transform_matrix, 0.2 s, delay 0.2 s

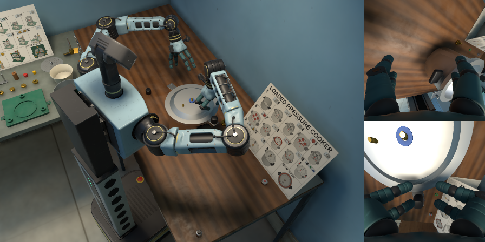R 401 -171 224, 1 2 -100, 100 -9 1, 35, tips 19 -25 110, 19 25 110, -19 25 110, -19 -25 110. L 504 137 185, -5 -43 -90, 14 -90 42, 112, tips 18 66 131, 19 -66 131, -19 -66 131, -19 66 131. Base. Camera -290 -797 1282, 40 47 -78, 76 -65 0
right matrix: 0.086 0.996 0.008 0.401 0.996 -0.086 0.019 -0.171 0.020 0.006 -1.000 0.224; gripper: 0.035; thumb: 0.019 -0.025 0.110; index: 0.019 0.025 0.110; middle: -0.019 0.025 0.110; ring: -0.019 -0.025 0.110
left matrix: 0.989 0.137 -0.055 0.504 0.101 -0.897 -0.431 0.137 -0.108 0.421 -0.901 0.185; gripper: 0.112; thumb: 0.018 0.066 0.131; index: 0.019 -0.066 0.131; middle: -0.019 -0.066 0.131; ring: -0.019 0.066 0.131
base: 0.000 0.000 0.000

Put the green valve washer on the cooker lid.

right matrix: 0.689 0.725 0.006 0.421 0.725 -0.689 0.006 -0.264 0.008 0.000 -1.000 0.220; thumb: 0.019 -0.026 0.110; ring: -0.019 -0.025 0.109
left matrix: 0.989 0.138 -0.055 0.504 0.101 -0.897 -0.431 0.137 -0.109 0.420 -0.901 0.185; thumb: 0.018 0.065 0.131
base: 0.000 0.000 0.001
